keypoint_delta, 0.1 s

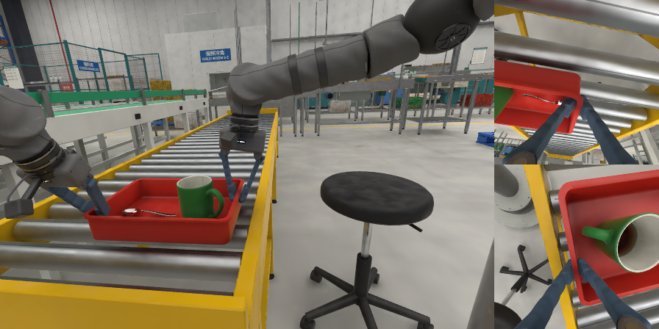R -34 243 528, -14 99 2, -98 -14 12, 3. L -339 240 472, 6 87 49, -99 0 13, 3. Camera 304, -2 30 95, 100 5 0

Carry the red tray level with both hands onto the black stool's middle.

R501482500496499501504501500 L500484499505500500496500500
